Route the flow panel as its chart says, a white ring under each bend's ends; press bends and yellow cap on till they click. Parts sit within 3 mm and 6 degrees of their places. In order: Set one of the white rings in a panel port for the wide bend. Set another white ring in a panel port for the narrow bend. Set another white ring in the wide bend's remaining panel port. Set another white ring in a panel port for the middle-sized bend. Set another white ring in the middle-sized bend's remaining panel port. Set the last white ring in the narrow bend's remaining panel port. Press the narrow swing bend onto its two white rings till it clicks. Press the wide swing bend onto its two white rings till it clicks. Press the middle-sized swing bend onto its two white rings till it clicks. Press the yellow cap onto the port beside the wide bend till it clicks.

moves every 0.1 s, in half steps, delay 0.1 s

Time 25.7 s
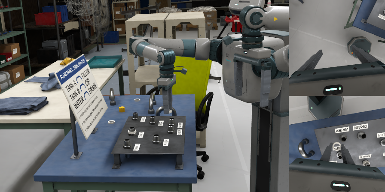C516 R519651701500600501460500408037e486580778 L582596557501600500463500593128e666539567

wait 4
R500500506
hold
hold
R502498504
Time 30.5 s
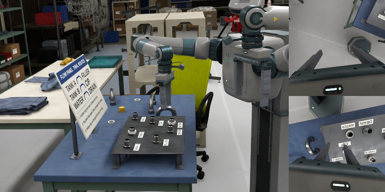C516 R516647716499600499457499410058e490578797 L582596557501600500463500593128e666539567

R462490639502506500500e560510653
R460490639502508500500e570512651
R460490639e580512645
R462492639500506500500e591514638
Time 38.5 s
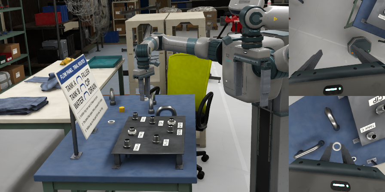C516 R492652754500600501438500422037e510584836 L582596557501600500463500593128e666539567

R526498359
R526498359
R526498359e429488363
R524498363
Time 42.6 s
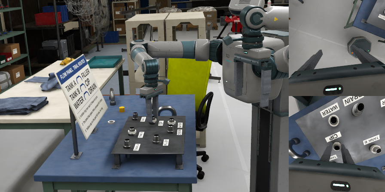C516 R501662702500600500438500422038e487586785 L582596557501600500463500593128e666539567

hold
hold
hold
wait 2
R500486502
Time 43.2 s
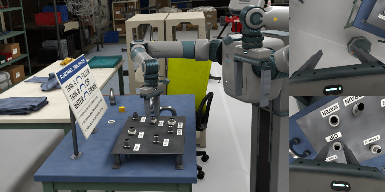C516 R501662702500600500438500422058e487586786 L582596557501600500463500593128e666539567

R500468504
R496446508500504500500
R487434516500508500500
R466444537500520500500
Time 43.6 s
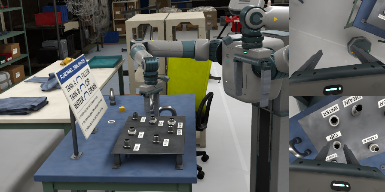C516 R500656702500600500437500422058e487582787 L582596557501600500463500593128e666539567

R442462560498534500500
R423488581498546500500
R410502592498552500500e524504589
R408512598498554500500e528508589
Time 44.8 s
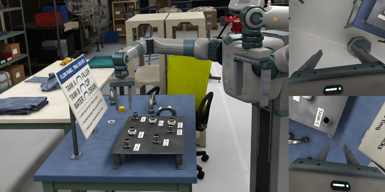C516 R458660744500600497400500495058e499588821 L582596557501600500463500593128e666539567

R412552542506532500500e483516473
R439552522504520500500
R466544509
R488528502502504502500
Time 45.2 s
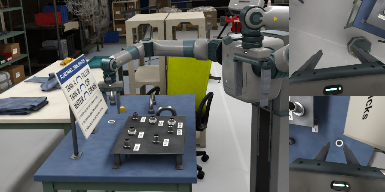C516 R445669751501600499401501514058e497591817 L582596557501600500463500593128e666539567

hold
hold
hold
hold
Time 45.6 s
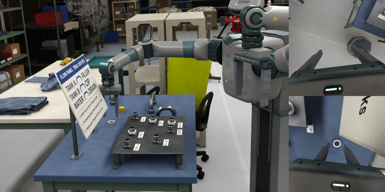C516 R444672751500600500401500515058e497591817 L582596557501600500463500593128e666539567

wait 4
R502498500
hold
hold
R502506500
R502516500
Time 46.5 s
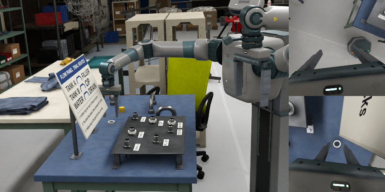C516 R444672751500600500401500514058e497592816 L582596557501600500463500593128e666539567

R502530502
R500536502
R500536502
R502530502
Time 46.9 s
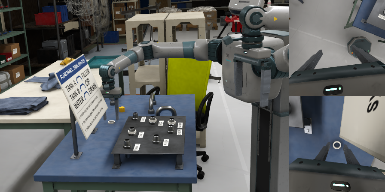C516 R444677751500600500401500515058e497594816 L582596557501600500463500593128e666539567

R502518502
hold
hold
R502498500500500500473
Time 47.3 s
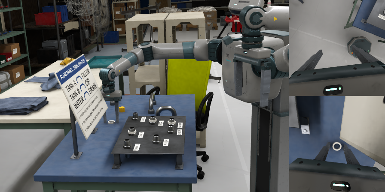C516 R444680751500600500401500514058e497595816 L582596557501600500463500593128e666539567

R502498500
hold
hold
hold
R502498502500500500493
R502498502500500500504
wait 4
R502484500
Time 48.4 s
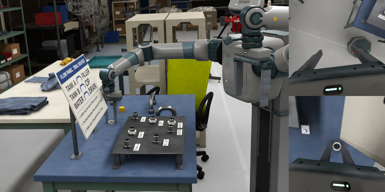C516 R444680751500600500401500514036e497595816 L582596557501600500463500593128e666539567

R502466500
R500432500500502502500
R500404502500506500500
R500378502500508500500
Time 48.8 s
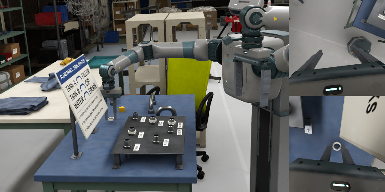C516 R443671751500600500401500516036e497592817 L582596557501600500463500593128e666539567

R504368500500512500500e500440498
R506362496500512500500
R511364486500514500500
R521374465500516498500
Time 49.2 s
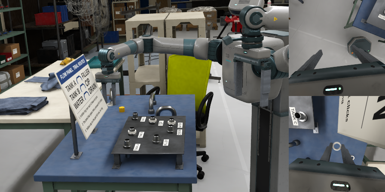C516 R444648750499600500403499522036e498582817 L582596557501600500463500593128e666539567

R536392439500516498500
R550420412500516498500
R558444396500516500500
R567468387500514500500e475472429
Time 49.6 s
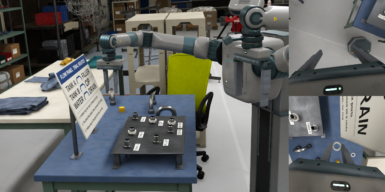C516 R451633737500600500405500532036e495575810 L582596557501600500463500593128e666539567

R567482383500512500500e475476423
R569492381500512500500e475480417
R569498381500512500500
R569500381498512500500
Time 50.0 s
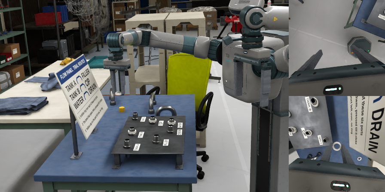C516 R462631717500600501408499539036e491571796 L582596557501600500463500593128e666539567

R569500379498512500500
R569500381498512498500
R569500381500512498500
R567506381500512500500e492490390
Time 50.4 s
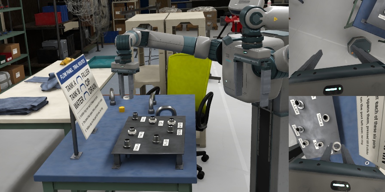C516 R473631696500600501411500545036e488569780 L582596557501600500463500593128e666539567

R567512381498512500500
R567518383498512500500
R567524385498512500500
R567534387498512500500
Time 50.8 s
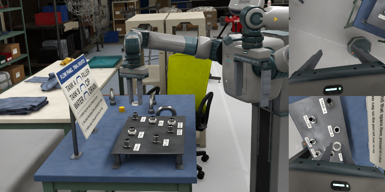C516 R485634676501600501414500552036e488569760 L582596557501600500463500593128e666539567

R565540387498512500500
R563548388498512500500
R562552392500512500500
R560556398500510502500
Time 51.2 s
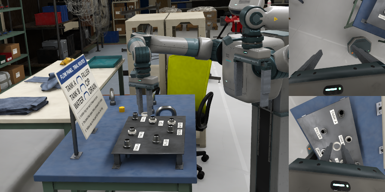C516 R495642656501600501418500558036e490573741 L582596557501600500463500593128e666539567

R554554406498510502500
R543544428498508502500
R530530449498506500500
R517514475
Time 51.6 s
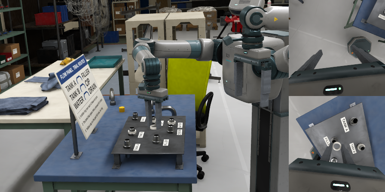C516 R503650642500600501421500562036e495577727 L582596557501600500463500593128e666539567

R508506490
hold
hold
hold
hold
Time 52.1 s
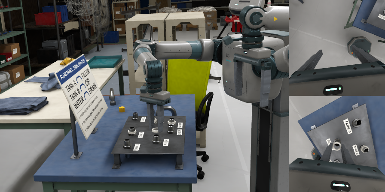C516 R504651641501600501422500562036e495578725 L582596557501600500463500593128e666539567

hold
hold
hold
R500498506
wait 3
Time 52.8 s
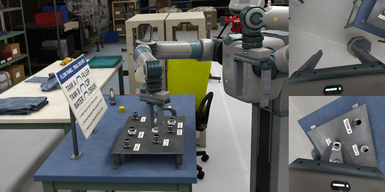C516 R504651641500600501422500562036e495578726 L582596557501600500463500593128e666539567

hold
R502506502
R502514502
R502524502
R500530502
R502532502
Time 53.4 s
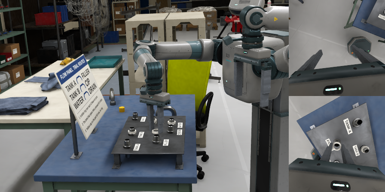C516 R504654641500600501422500562036e495580725 L582596557501600500463500593128e666539567

R502534504
R502530504
R502526504
R502516504500500500500
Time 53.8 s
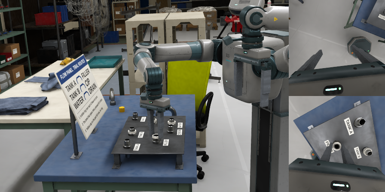C516 R504660641500600500422500562036e495583725 L582596557501600500463500593128e666539567

hold
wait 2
R502498504500500500522
hold
hold
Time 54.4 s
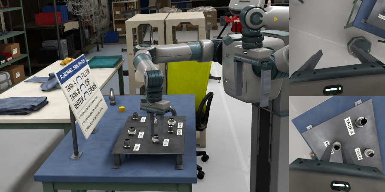C516 R504662641500600500422500562036e494584725 L582596557501600500463500593128e666539567

hold
hold
hold
hold
hold
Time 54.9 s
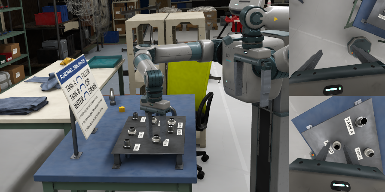C516 R504662641500600500422500562058e495584725 L582596557501600500463500593128e666539567

hold
R502484502
R502468504
R498450510500504500500e500470508
R493444524500510500500e495464522
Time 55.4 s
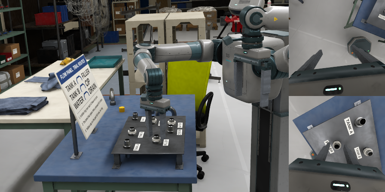C516 R504658641500600500422500562058e494581726 L582596557501600500463500593128e666539567

R480446553498524500500e484464549
R466458587498540500500e475466581
R455470614500552500500e470474607
R451480628500558500500
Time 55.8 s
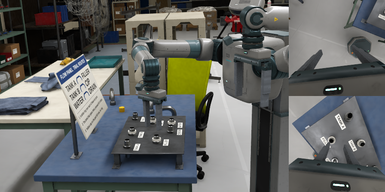C516 R499650653500600500435500576058e491575738 L582596557501600500463500593128e666539567

R449488632500560500500
R449492632500560500500
R449496632502562500500
R449496632502562498500
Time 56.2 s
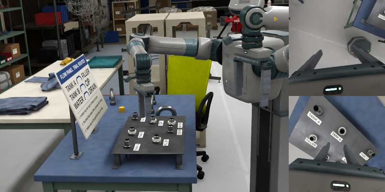C516 R490649675499600499466501594058e487573760 L582596557501600500463500593128e666539567

R451498634502564496500
R451500634502564492500
R453502634500566490500e511506619
R453504632500566490500e517506619
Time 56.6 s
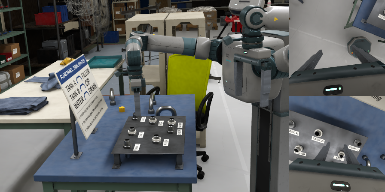C516 R481649697503600499503500600058e487574782 L582596557501600500463500593128e666539567

R453506632498566488500e523510619
R453506630496566488500
R453508630495568486500
R453510630493568486500
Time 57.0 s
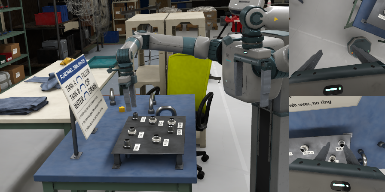C516 R473650719509599495542501591058e492576803 L582596557501600500463500593128e666539567

R451512628491568484500
R445512624491568486500
R437514618489568486500
R427518611486566487500e543522576
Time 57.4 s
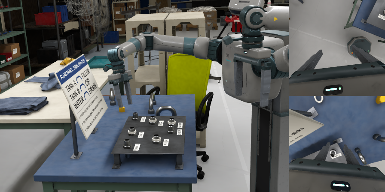C516 R463652740514598484574500567058e500581822 L582596557501600500463500593128e666539567

R412522595486562491500
R399528574488554494500
R386536541492540496500
R375538513496528498500
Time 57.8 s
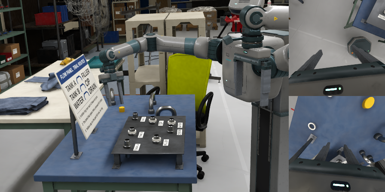C516 R447657753513595472592499539058e503585827 L582596557501600500463500593128e666539567

R371538483504514502500
R371536467510504506500
R384538455516496509500
R398540452518494509500
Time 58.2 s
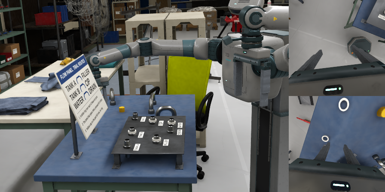C516 R425664750511596475594499534058e493589807 L582596557501600500463500593128e666539567

R430542461516494509500
R461538472
R485526485
hold
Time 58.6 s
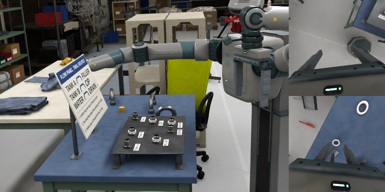C516 R416671744508598481593499536058e488592791 L582596557501600500463500593128e666539567

hold
R502500500
hold
hold
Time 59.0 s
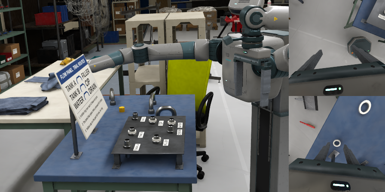C516 R415671744508598482593500536058e488593791 L582596557501600500463500593128e666539567

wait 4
R502498500
hold
hold
R504506498
R506516498
R506530496
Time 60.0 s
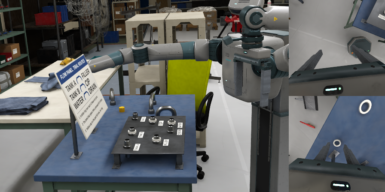C516 R416672744507598482593500537058e488593791 L582596557501600500463500593128e666539567

R506538496
R504536494
R504528496
R504516498
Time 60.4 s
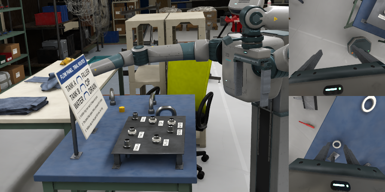C516 R416678743508598482593500537058e488596790 L582596557501600500463500593128e666539567

hold
hold
R502498502500500500473
hold
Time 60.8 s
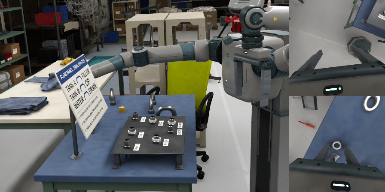C516 R416679743508598482593500537058e488597790 L582596557501600500463500593128e666539567

hold
hold
hold
hold
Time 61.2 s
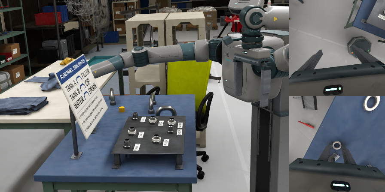C516 R416679742508598482593500537037e488597789 L582596557501600500463500593128e666539567

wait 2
R500486506500500500493
R502470510500500500504
R519454519496504500500
R543446526494508500500
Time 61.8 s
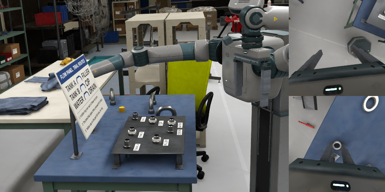C516 R416677743508598482593500537037e488595792 L582596557501600500463500593128e666539567

R577452529488514498500e535462622
R603460528486516497500e550470638
R625470525486518497500e560480641
R633474517486516497500e565486629
